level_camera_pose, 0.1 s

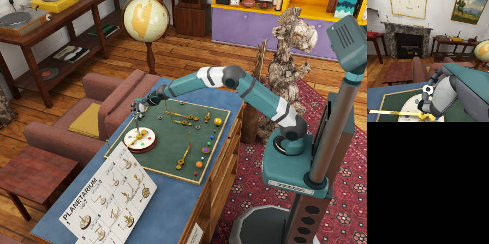R -293 1041 1241, -44 85 -30, -55 0 83, 10, tips 18 29 107, 18 64 108, 6 45 63. Base. Camera 1241, -3 66 75, 100 4 0
R427760560456585470445500583010t500500500i500500500m500500500 B500500500

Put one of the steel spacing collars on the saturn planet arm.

R427761560455585471445500583000t501502498i501495498
